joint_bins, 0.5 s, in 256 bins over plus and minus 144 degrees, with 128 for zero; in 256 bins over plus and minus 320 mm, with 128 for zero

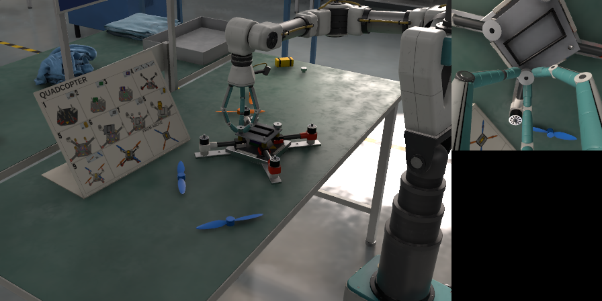R joints 89 -7 -87 90 85 -94 -32, 483 240 85, 0 1 -100, -62 78 0, 18, tips 0 -16 199, 13 8 199, -12 9 199. Torso joints 299. Base. Camera -512 1300 817, 62 -62 -49, -71 -71 0

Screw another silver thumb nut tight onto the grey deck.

127 128 129 128 127 126 182 5 128 128 128 128 128 128 128 128 128 128 128 128 128
